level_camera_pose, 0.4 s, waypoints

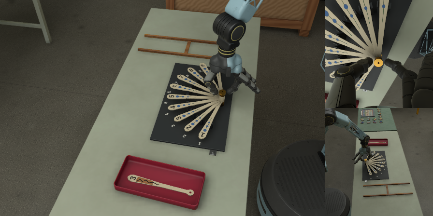R 200 930 1008, 1 100 0, 100 -1 4, 32, tips 0 -29 176, 30 122 159, 0 26 178, -30 125 157. Camera 1008, -2 71 70, 100 4 0
R550733502501600500600499504032t500500500i500500500m500500500r500500500

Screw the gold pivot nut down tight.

R550732501501600500600499505032i500504497
